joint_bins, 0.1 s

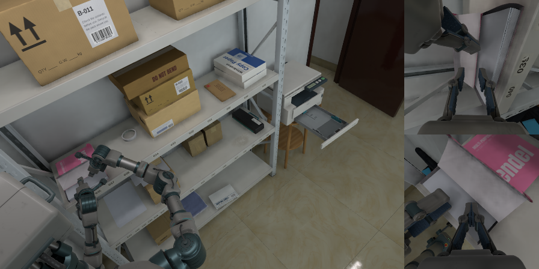R joints 82 16 -53 66 -110 78 -4, 692 -38 594, 44 47 -76, 72 -69 -1, 0. L joints 47 -10 -28 97 -20 -81 118, 660 14 603, 94 1 -33, -33 -2 -94, 30. Torso joints 550. Base. Camera -348 -206 1581, 63 -30 -72, -57 -81 -16

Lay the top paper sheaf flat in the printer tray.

128 128 128 128 128 128 128 0 127 128 128 128 128 129 128 81 128 128 128 128
